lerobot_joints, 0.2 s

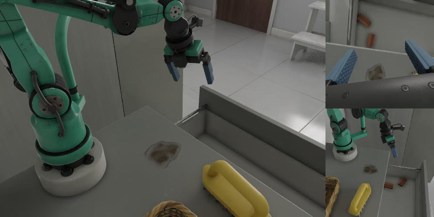R joints -29 -10 114 3 70 142, 267 156 153, 27 21 -94, 89 -43 16, 76. Camera 240 -400 473, -7 80 -60, 100 6 -3
{"j1.pos": -28.6, "j2.pos": -9.9, "j3.pos": 113.5, "j4.pos": 3.1, "j5.pos": 70.3, "j6.pos": 142.2, "grip.pos": 100}

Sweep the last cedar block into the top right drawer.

{"done": true}
